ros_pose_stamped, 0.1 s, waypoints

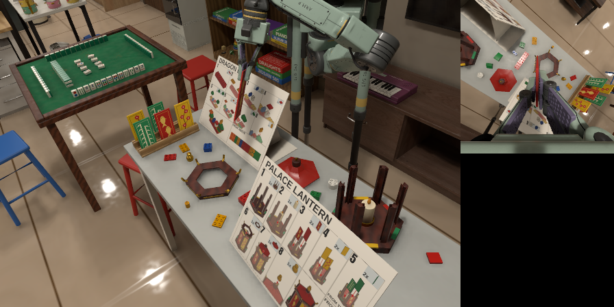R 620 -169 401, 34 -15 -93, 5 -98 18, 3. Base. Camera 1467 178 891, -68 -35 -65, -36 92 -11
pose: {position: {x: 0.6204, y: -0.1689, z: 0.4010}, orientation: {x: 0.981, y: 0.041, z: 0.169, w: 0.082}}
gripper: {position: 0.0031}
base: {forward: 0.0000, left: 0.0000, turn_left: 0.000}

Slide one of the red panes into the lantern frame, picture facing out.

pose: {position: {x: 0.6491, y: -0.0775, z: 0.3990}, orientation: {x: 0.977, y: 0.111, z: 0.174, w: 0.056}}
gripper: {position: 0.0002}
base: {forward: 0.0001, left: -0.0008, turn_left: 0.000}
